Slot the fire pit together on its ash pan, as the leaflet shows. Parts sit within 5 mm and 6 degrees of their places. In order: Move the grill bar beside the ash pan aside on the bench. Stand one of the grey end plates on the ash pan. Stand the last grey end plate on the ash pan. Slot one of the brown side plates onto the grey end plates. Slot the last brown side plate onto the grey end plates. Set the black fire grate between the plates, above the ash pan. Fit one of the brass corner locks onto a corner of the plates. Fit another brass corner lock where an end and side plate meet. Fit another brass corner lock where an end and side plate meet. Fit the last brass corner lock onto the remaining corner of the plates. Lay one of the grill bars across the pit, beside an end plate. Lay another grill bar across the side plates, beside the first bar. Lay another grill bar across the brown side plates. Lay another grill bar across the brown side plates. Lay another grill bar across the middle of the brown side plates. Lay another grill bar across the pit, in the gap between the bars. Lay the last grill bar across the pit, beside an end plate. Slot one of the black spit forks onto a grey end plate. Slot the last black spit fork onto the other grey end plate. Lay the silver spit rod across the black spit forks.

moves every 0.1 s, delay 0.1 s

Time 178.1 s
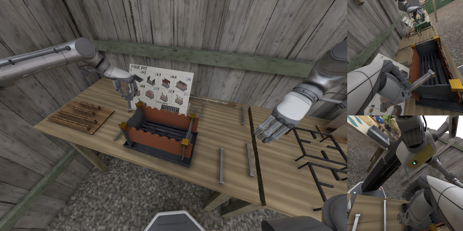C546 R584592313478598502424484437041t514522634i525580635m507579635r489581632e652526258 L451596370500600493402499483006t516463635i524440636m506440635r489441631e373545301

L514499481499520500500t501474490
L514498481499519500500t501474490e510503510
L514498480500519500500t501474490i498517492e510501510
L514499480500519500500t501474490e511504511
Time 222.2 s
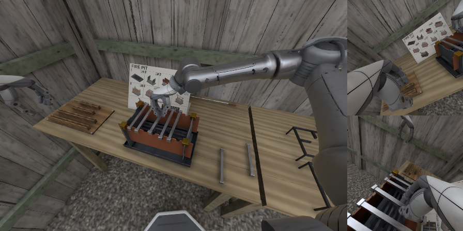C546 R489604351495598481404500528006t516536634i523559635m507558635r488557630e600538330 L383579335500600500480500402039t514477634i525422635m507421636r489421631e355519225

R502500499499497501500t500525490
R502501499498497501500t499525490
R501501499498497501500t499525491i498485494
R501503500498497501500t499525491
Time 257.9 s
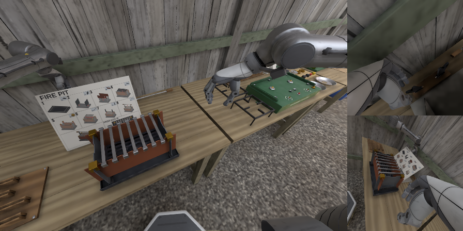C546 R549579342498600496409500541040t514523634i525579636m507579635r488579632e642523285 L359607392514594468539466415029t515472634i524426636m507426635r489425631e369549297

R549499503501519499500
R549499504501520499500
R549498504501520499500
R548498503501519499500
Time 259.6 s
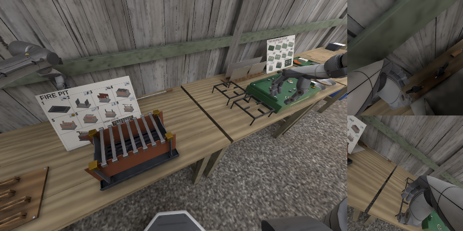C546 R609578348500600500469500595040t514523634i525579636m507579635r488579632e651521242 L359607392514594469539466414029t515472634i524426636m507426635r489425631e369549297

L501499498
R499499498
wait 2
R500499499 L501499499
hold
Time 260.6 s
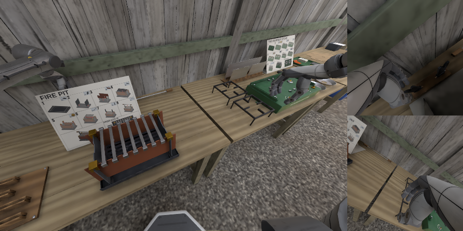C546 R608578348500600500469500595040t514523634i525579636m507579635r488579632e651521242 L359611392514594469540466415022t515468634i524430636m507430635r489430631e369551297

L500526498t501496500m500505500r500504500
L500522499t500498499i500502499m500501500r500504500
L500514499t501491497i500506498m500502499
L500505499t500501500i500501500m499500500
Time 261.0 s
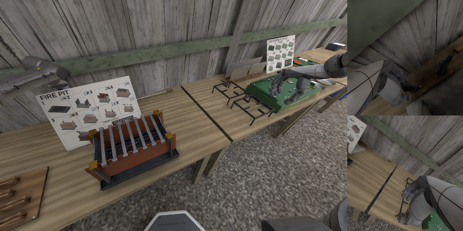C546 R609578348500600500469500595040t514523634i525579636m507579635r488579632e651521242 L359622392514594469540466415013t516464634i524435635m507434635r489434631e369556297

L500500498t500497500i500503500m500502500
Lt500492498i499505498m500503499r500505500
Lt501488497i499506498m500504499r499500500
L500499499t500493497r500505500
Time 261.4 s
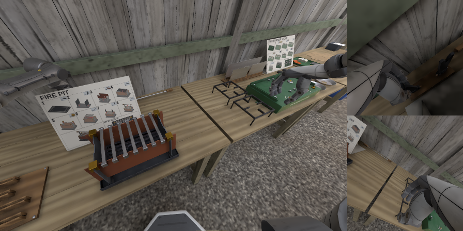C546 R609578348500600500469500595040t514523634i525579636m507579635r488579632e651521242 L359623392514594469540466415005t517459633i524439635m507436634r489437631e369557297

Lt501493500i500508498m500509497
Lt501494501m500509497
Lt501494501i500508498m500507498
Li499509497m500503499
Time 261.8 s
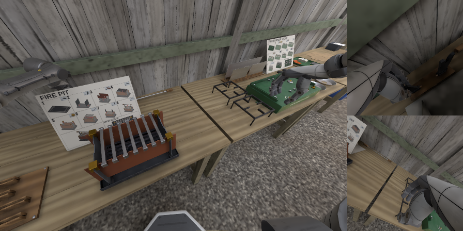C546 R609578348500600500469500595040t514523634i525579636m507579635r488579632e651521242 L359623392514594470540466415003t517460635i525440635m507440634r489440631e369557297

Lt502492499i499510497
Li497512495m499502499
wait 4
L500492498
L501485498
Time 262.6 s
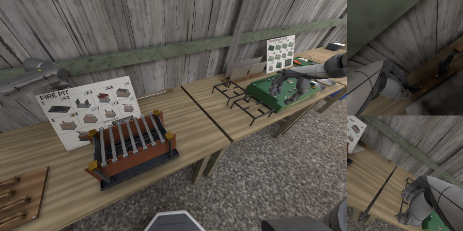C546 R609578348500600500469500595040t514523634i525579636m507579635r488579632e651521242 L359622392514594470540467415004t516461636i525441635m506440634r489441631e369557296

L501477498
L501474498
L501476498
L501482498499500499500e505491506
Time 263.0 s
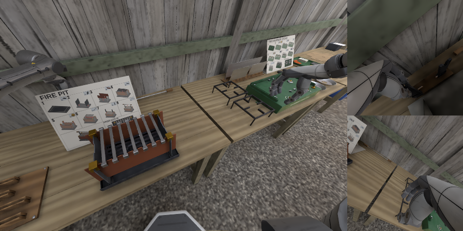C546 R609578347500600500469500595040t514523634i525579636m507579635r488579632e651521242 L359614392514594470540467415002t516461636i524444634m506440634r489441631e368554296

Re501503504 L500490499i499504498
L499495500i498506497
L500498499
Li498509496
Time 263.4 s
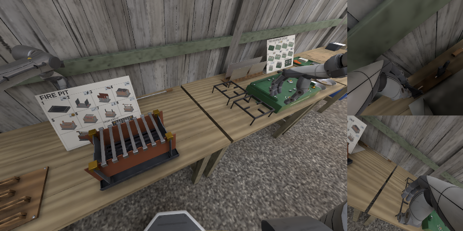C546 R609578348500600500469500595040t514523634i525579636m507579635r488579632e651521242 L359611392515594469540466415002t516461636i524444634m506440634r489441631e368551296

Li499511495
Li499512494
L500492499
L500481499
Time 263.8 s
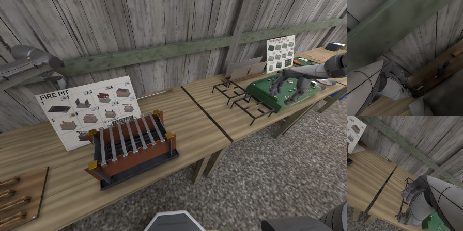C546 R609578348500600500469500595040t514523634i525579636m507579635r488579632e651521242 L359610392515594469540466415002t516461637i525445633m506440634r489441631e369551296

L500467499
L501455498
L501447498e507477505
L501443498e510473508
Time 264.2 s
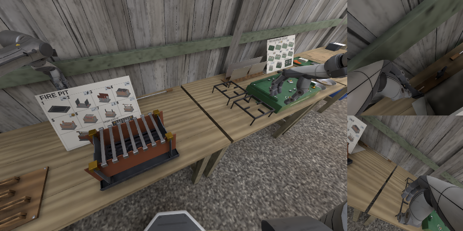C546 R609578347500600500469500595040t514523634i525579636m507579635r488579632e652521242 L359596392515594469540466415002t516462637i525446633m506440634r489441631e369546296

L501442499
L501442499
L501443499
L501443498
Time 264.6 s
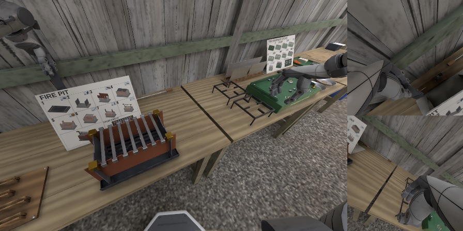C546 R609578348500600500469500595040t514523634i525579636m507579635r488579632e651521242 L359571392515594469540466415002t516462637i525446633m506440634r489441631e372535298

L504443497500501501500
L511444495500503501500
L523455490500507500500e508478498
L539471484501511500500e491488485
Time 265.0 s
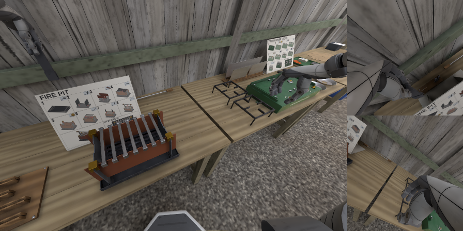C546 R609578347500600500469500595040t514523634i525579636m507579635r488579632e651521242 L362548391514594469538466414002t516462637i525446633m506440634r489441631e380524303

L548487480502514500500e482497478
L551501478502516500500
L553508479502516500500
L553511479502516499500
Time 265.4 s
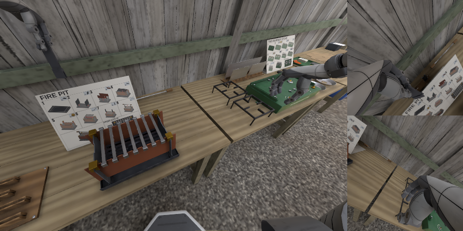C546 R609578348500600500469500595040t514523634i525579636m507579635r488579632e651521242 L382545383505595470519470407002t516462637i525446633m506440634r489441631e373522294

L554511479501517498500
L553511479501516498500
L553510479502516499500e497502496
L553510478502516498500
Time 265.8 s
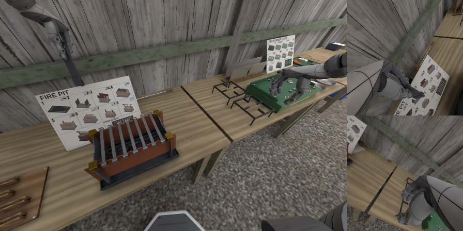C546 R608578348500600500469500595040t514523634i525579636m507579635r488579632e651521242 L404549375499596473496473404002t516462637i525446632m506440634r489441631e368524289

L553510478501516498500
L553511479501516498500
L553511480502516498500
L553510479502516498500
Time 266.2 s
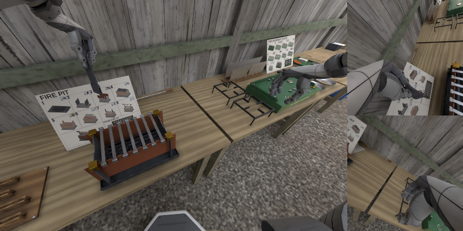C546 R608578348500600500469500595040t514523634i525579636m507579635r488579632e651521242 L426554366494597477473476407002t516462637i525446632m506440634r489441631e367525289

L553510478501516497500e508503513
L553511478501517497500e510503515
L552511478501517498500
L552511478501516498500
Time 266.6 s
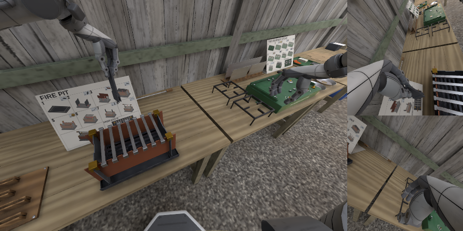C546 R608578348500600500469500595040t514523634i525579636m507579635r488579632e651521242 L448558358490598481451479415002t516462637i525446632m506440634r489441631e370526294

L553510479501516497500
L552510479501516497500
L552510478501516497500
L552510478501516497500
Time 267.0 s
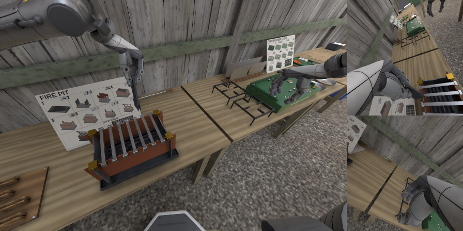C546 R608578348500600500469500595040t514523634i525579636m507579635r488579632e651521242 L470563350489598486432482429002t516462637i525446632m506440634r489441631e378529303

L548515480501515497500e524510524
L540523482500513497500e520514520
L527526487500509498500
L512526493
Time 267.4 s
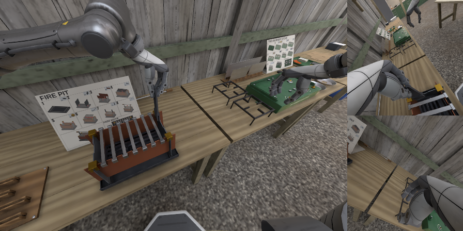C546 R608579348500600500469500595040t514523634i525579636m507579635r488579632e651521242 L489571342489599489419485444002t516462637i525446632m506440634r489441631e387533313

L502518497500501499500
hold
L499501498
hold
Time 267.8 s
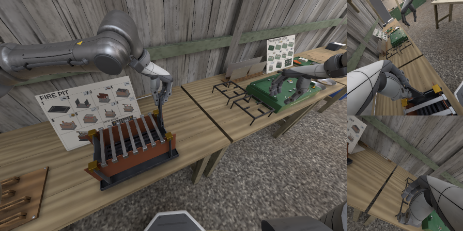C546 R608578348500600500469500595040t514523634i525579636m507579635r488579632e651521242 L491578341489599489417485446002t516462637i525446632m506440634r489441631e389538315

hold
hold
hold
L497498499
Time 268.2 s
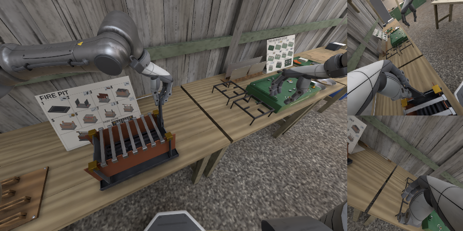C546 R608578348500600500469500595040t514523634i525579636m507579635r488579632e651521242 L491578341490599489417485446002t516462637i525446632m506440634r489441631e389538315

hold
hold
hold
L500500499500499500500
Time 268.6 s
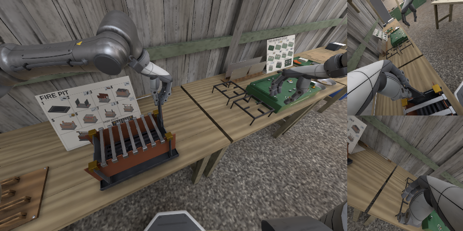C546 R608578348500600500469500595040t514523634i525579636m507579635r488579632e651521242 L491578341490599489417485446002t516462637i525446632m506440634r489441631e389538315

L500501500500497500500
L500501500500496500500
L500501500501496500500
L500503500501497500500
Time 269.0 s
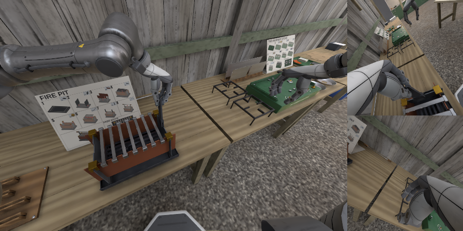C546 R608578348500600500469500595040t514523634i525579636m507579635r488579632e651521242 L491579342490599489420485442002t516462637i525446632m506440634r489441631e389538315

L500506499500497500500
L499508499
L499509499
L499505499
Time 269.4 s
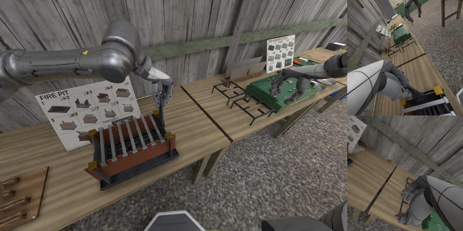C546 R608578348500600500469500595040t514523634i525579636m507579635r488579632e651521242 L492582342490599489422485440002t516462637i525446632m506440634r489441631e389540315

hold
hold
hold
hold
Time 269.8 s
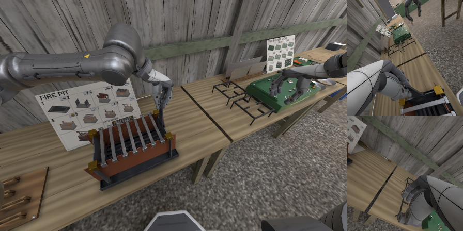C546 R608578348500600500469500595040t514523634i525579636m507579635r488579632e651521242 L492583342490599489422485440002t516462637i525446632m506440634r489441631e389541315

L498503498
L497509497
L497511497
L497509498
L498505498
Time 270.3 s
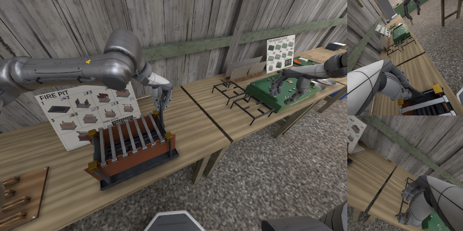C546 R608578348500600500469500595040t514523634i525579636m507579635r488579632e651521242 L491586342490599489422486440002t516462637i525446632m506440634r489441631e389543315

hold
hold
hold
Lt501493498i499500500
L498501499t500497500m500501500
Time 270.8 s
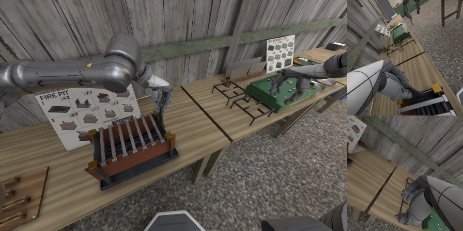C546 R608578348500600500469500595040t514523634i525579636m507579635r488579632e651521242 L491588342490599489422486440002t516462637i525447632m506441634r489441631e388544315

Lt500501500i501500500m500499500
Li501500500r500499500
Lm500498500r500498500
Lt500501500i500499500r500498500
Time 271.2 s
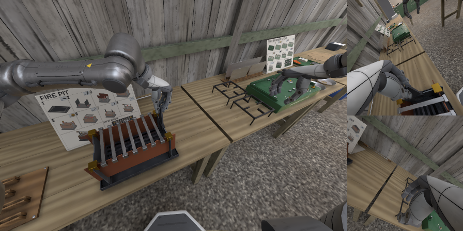C546 R608578348500600500469500595040t514523634i525579636m507579635r488579632e651521242 L491588342490599489422485440005t516464637i526445633m506440634r489440631e388544315

L499499499t500503499i500497499m500497500r500496500
Lt499506499i500491501m500493501r500493500
Lt499507498i500486502m500489501r500491500
Lt499507498i500484502m500487501r500490500
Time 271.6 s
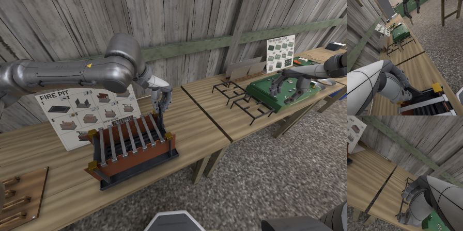C546 R608578348500600500469500595040t514523634i525579636m507579635r488579632e651521242 L491588342490599489422485440011t516466636i526441632m506436634r489436631e388544315

Li500488502r500493500
Li499494501
Li499499501m500500501
Lt500499500i500501500m500502500
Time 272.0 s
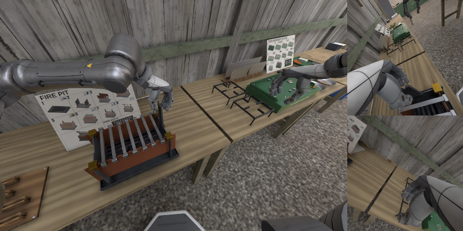C546 R608578348500600500469500595040t514523634i525579636m507579635r488579632e651521242 L491588342490599489422485440032t515473634i525425635m506423635r489426631e388544315

Li500502500m500503500
Li500501500
L499496499
L499487498
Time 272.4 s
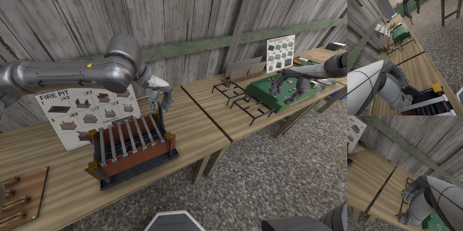C546 R608578348500600500469500595040t514523634i525579636m507579635r488579632e651521242 L491588342490599489422485440030t515472634i525426635m506426635r489425631e388544315

L499476498
L499464499
L499455499
L496449500500499500500
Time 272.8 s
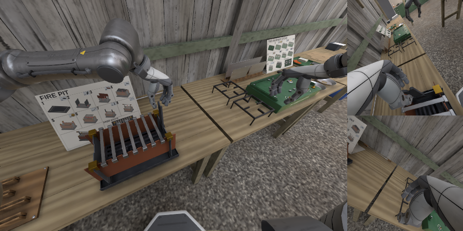C546 R608578348500600500469500595040t514523634i525579636m507579635r488579632e651521242 L491579342490599489422486439029t515472634i525426635m506426635r489425631e389538315

L490449504500497501500
L477460512499492501500
L465475520499487502500e487484485
L457492525499484502500
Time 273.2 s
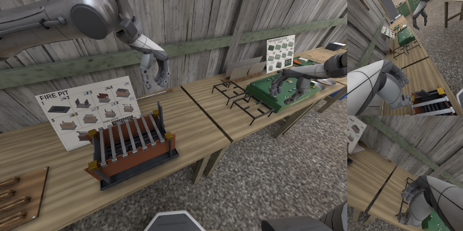C546 R608578348500600500469500595040t514523634i525579636m507579635r488579632e651521242 L486559345490599488425485435029t515472634i525426635m506426635r489425631e388527312

L454505527498483502500
L453512527498483502500
L454513527499484502500
L455513526499484502500
